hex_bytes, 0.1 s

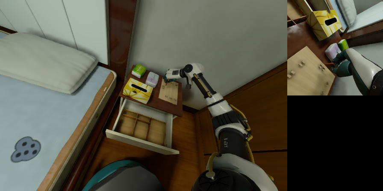R 322 484 500, 18 93 33, -98 12 19, 1, tips 15 38 125, 24 55 125, 6 54 126, -10 42 56, -22 42 51. Base. Head -33 31. Camera 766, 22 80 55, 96 -26 0

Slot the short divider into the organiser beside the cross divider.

84481C783882808756FFF800800800800800800800800800800800800800800800800800800800800
